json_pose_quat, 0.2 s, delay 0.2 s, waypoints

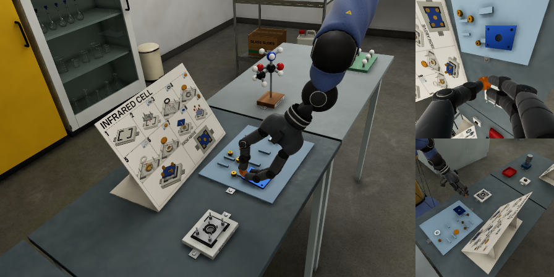R 777 108 113, 55 27 -79, -83 17 -53, 7, tips 0 -15 176, 15 15 178, -15 14 178. Camera 491 718 684, 46 -69 -57, -86 -49 -10
{"arm": {"position": [0.777, 0.108, 0.113], "rotation": [0.311, -0.638, 0.698, -0.094], "gripper": 0.007, "thumb": [0.000, -0.015, 0.176], "index": [0.015, 0.015, 0.178], "middle": [-0.015, 0.014, 0.178]}}

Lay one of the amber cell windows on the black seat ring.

{"arm": {"position": [0.809, 0.213, 0.108], "rotation": [0.253, -0.650, 0.715, -0.049], "gripper": 0.000, "thumb": [0.000, -0.010, 0.175], "index": [0.015, 0.011, 0.177], "middle": [-0.015, 0.009, 0.177]}}
